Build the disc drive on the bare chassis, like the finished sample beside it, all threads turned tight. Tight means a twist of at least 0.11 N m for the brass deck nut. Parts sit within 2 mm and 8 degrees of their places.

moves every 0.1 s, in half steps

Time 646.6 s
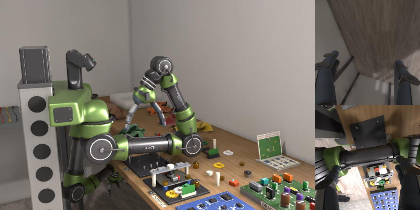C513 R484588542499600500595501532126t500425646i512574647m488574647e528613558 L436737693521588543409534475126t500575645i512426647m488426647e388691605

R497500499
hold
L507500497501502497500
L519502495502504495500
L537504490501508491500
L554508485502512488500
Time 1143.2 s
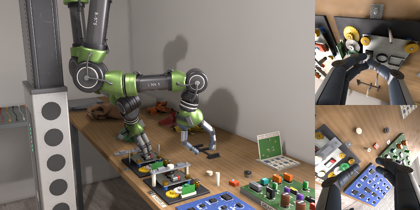C513 R535599503540591499591460491037t500472645i512527646m488526646e442535506 L484621552540592494461523589000t500507643i512490645m488497643e414538599

hold
L502502499
L502504499
L502504499500498500500
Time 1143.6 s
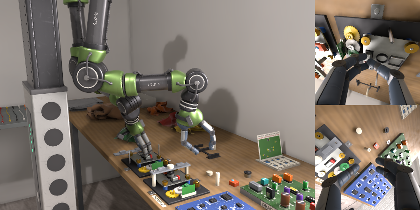C513 R535599503540591499591460491037t500472645i512527646m488526646e442535506 L485622552539592494460523588000t500508643i512491645m488498643e414538599

L500506500
L498506501
L496506501501500502500
hold
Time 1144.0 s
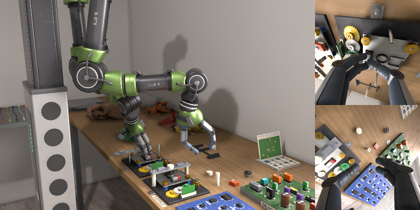C513 R535599503540591499591460491037t500472645i512527646m488526646e442535506 L484622552539592494459523588000t500508643i512490645m488498643e414538599

L498508501503500507500
L502510499505500517500
L504512499508500525500
L506514498510500526500
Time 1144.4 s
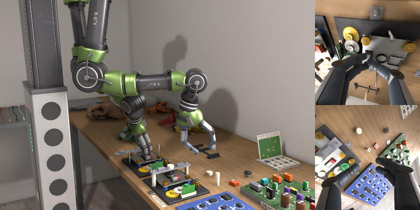C513 R535599503540591499591460491037t500472645i512527646m488526646e443535506 L485622552531595496457517589000t500508642i512490645m488498643e417537597

L506516498509500522500
hold
hold
hold
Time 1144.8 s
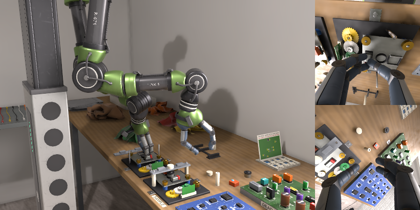C513 R535599503540591499591460491037t500472645i512527646m488526646e442535506 L485622552523597499456511589000t500508642i512491645m488499642e421537593

hold
L500500506501502502500
L501482514501506502500
L506468547501518502500
L510458584500532500500
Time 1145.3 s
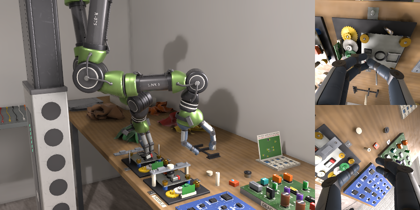C513 R535599502540592499591460491037t500472645i512527646m488526646e442535506 L486620554522597499459511591000t500506642i512494644m488498643e420537594

L510464623500544500500t500495498i500506498m500503499
L512472644499552498500t500495498
L514482649501554497500t500504504i500497503m500497503
L514488645501554497500t500503504i500499503m500499503
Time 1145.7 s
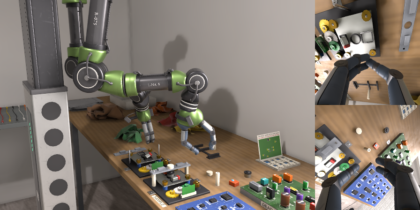C513 R535599503540591499591460491037t500472645i512527646m488526646e443535506 L488615575521597491485512598000t500506643i512496644m488497644e407538605

L513494637502550499500t500501503
L514498628504548499500t500501500i500499500m500499500
L510498606504540499500t500494497i500504498m500504498
L506498569503526497500t500490495i500507497m500508496
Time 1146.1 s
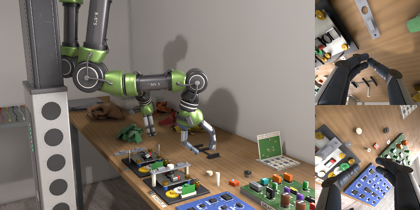C513 R535599503540591499591460491037t500472645i512527646m488526646e442535506 L490614596518597486512512599000t500507645i512495646m488496646e397536606

Lt500488495i500509497m500510496
Lt500493497i500505498m500507498
Lt500500501i500500501m500501500
hold
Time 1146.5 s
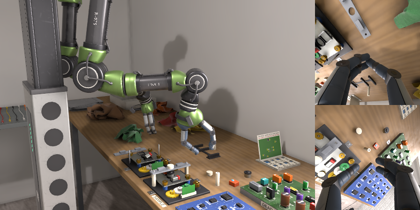C513 R535599503540591499591460491037t500472645i512527646m488526646e442535506 L490614600518597486518511598000t500505645i512496646m488497646e395536605

L499498496500496500500m500500499
L497496488500486504500t500506500i500494500m500494500
L496494478500470511500t500516501i500484501m500483501
L494494464498448516500t500521501i500481500m500480501
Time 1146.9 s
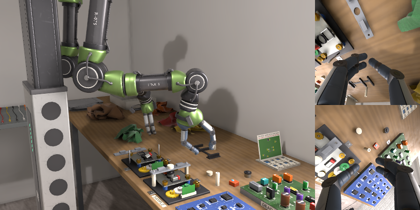C513 R535599503540591499591460491037t500472645i512527646m488526646e442535506 L490613598516598488507511599010t500515646i512487647m488488647e397536606

L494494453495432519500t500517500i500482500m500481500
L493494445490420519500m500489500
L492496441482414516500
L489496440475412512500
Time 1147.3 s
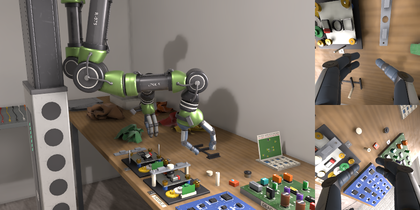C513 R535599503540592499591460491037t500472645i512527646m488526646e442535506 L489613589513598487462517591037t500528645i512474647m488474647e406538604

L490498442468414511500
L488498442464416512500
L489498444461418515500
L489500444460418518500
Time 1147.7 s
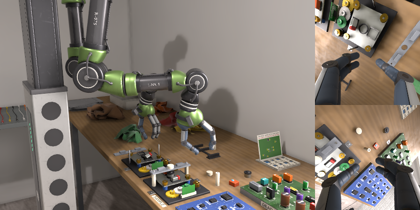C513 R535599503540591499591460491037t500472645i512527646m488526646e442535506 L487613579516595474423528558038t500528645i512473647m488474647e410538603

L491500444458418519500
L491500444459418521500
L489500444459418521500
L488500442463418521500
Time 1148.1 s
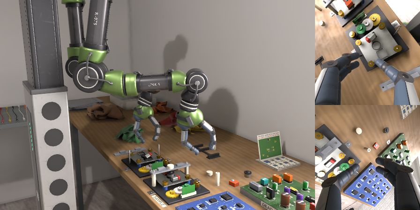C513 R535599503540592499591460491037t500472645i512527646m488526646e442535506 L487613569521590461404527510038t500528645i512473647m488474647e409538603

L488500442467416520500
L487500441469414514500
L485502441472414507500
L484504444476418499500
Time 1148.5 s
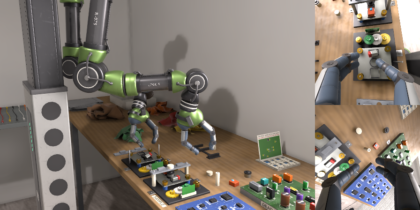C513 R535599503540592499591460491037t500472645i512527646m488526646e442535506 L485613560534585460410517460038t500528645i512473647m488474647e402537604

L487506451478428494500
L489510466484448491500
L494512479489468494500
L496512489494484496500
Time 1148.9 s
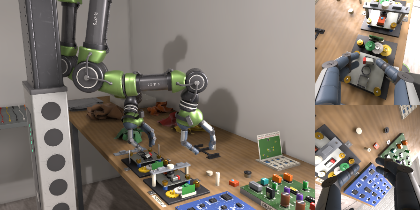C513 R535599503540591499591460491037t500472645i512527646m488526646e442535506 L484615554548581465426515434038t500528645i512473647m488474647e394536608

hold
L499504498499498498500
hold
hold
L498502501
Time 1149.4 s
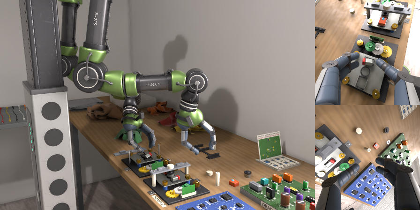C513 R535599503540591499591460491037t500472645i512527646m488526646e442535506 L484615554549580465428515433038t500528645i512473647m488474647e393536608

L499510503499500496500
L501520504498500494500
L501530502
L500534500
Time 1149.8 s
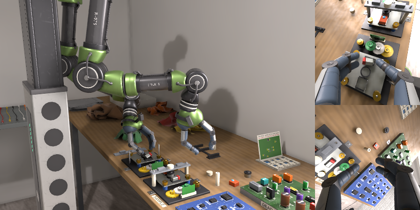C513 R535599503540591499591460491037t500472645i512527646m488526646e442535506 L484618554551579465428516433038t500528645i512473647m488474647e394536608

L500534500
L500526500t500496500i500504500m500504500
L498516501i500505500m500505500
Lt500496500i500505500m500505500
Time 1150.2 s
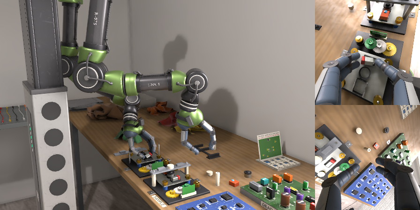C513 R535599503540591499591460491037t500472645i512527646m488526646e442535506 L485623554551578465428517433032t500526645i512476647m488476647e396536607

Lt500496500i500505500m500505500
Lt500496500i500505500m500505500
Lt500501500i500505500m500501500
Lt500501500i500505500
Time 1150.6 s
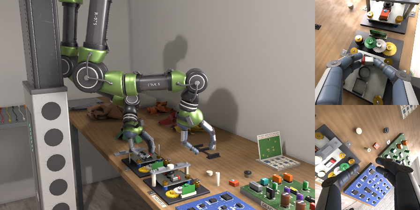C513 R535599503540591499591460491037t500472645i512527646m488526646e442535506 L485623554551578465428517433026t500523646i512481647m488479647e396536607

Li500505500
Lt500496499i500501499m500503499
Lt500493498i500503498m500506498
Li500502499
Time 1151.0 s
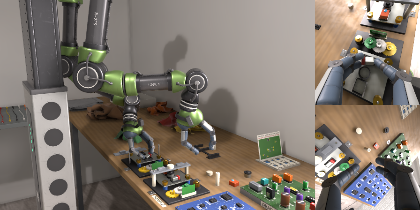C513 R535599503540591499591460491037t500472645i512527646m488526646e442535506 L485623554551578465428517433024t500523645i512484646m488479647e396536607

Li500503499m500506498
Lt500494498i500503499m500507498
hold
Lm500508498
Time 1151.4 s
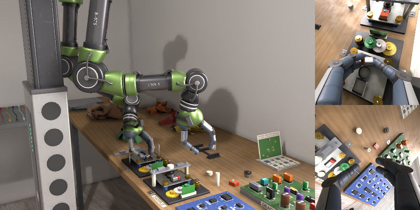C513 R535599503540591499591460491037t500472645i512527646m488526646e442535506 L484623554551578465428517433022t500522644i512485646m488480647e396536607

hold
hold
L500498500
L500494500
L500488500
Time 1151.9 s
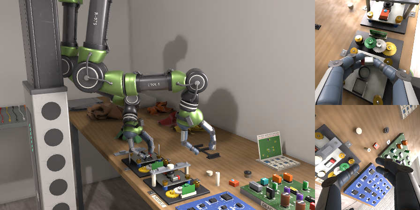C513 R535599503540591499591460491037t500472645i512527646m488526646e442535506 L485623554551578465428517433022t500522644i512486645m488480647e396536607

L499484498503502501500
L500484496509504507500
L503484492517508517500
L506486489529514529500i500500501m500509497
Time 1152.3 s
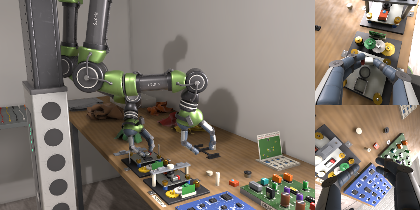C513 R535599503540591499591460491037t500472645i512527646m488526646e442535506 L485621554547582467426517435021t500522644i512487645m488479647e397536607

L510486487540518540500
L512488487549522547500i500501500
L513490489552524550500t500493499i500502499m500510497
L511490489553524552500t500492498i500503498
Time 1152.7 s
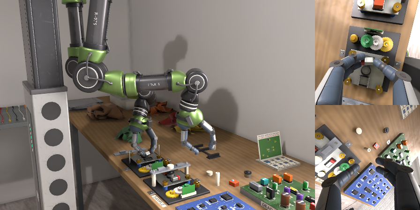C513 R535599503540591499591460491037t500472645i512527646m488526646e442535506 L486620552522596484416511448021t500521644i512487645m488480647e413538602

L509492490552522550500m500511497
L507494491545520544500t500491497i500503499m500512496
L505496491538516537500t500492498
L502496495524510523500
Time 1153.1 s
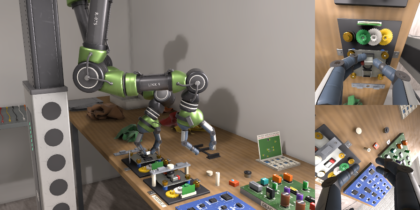C513 R535599503540592499591460491037t500472645i512527646m488526646e442535506 L487619551496599509409500459019t500520644i512490644m488479647e433534591

Lt500496499i500498501m500510497
L496498501504502505500t500498500i500496502m500508498
hold
hold
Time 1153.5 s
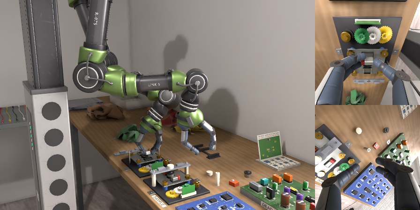C513 R535599503540591499591460491037t500472645i512527646m488526646e442535506 L487619551491598515408497462021t500522645i512487645m488480647e438533588

Lm500507498
L497504499503500501500
L494510500510504503500
L492514501512504504500
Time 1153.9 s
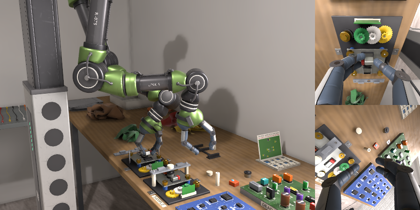C513 R535599503540592499591460491037t500472645i512527646m488526646e442535506 L487620551490598517408497462022t500522645i512487646m488480647e439532587

L494514500
L496514501
L496512501
L498510501
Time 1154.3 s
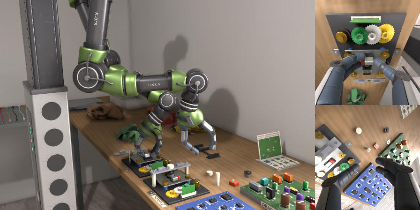C513 R535599503540592499591460491037t500472645i512527646m488526646e442535506 L486622551489597521407497463022t500522645i512487646m488480647e441531585

L498508501
L498506501
L496506501
hold
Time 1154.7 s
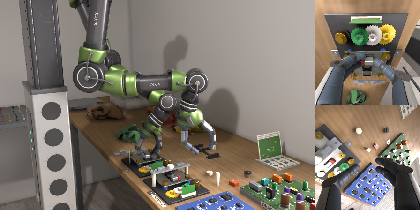C513 R535599503540592499591460491037t500472645i512527646m488526646e442535506 L486623551489597521407497463022t500522645i512487646m488480647e442531585

hold
L496502501t500495498i500500499m500508497
Lt500494498i500501499m500509497
Lt500493498i500502499
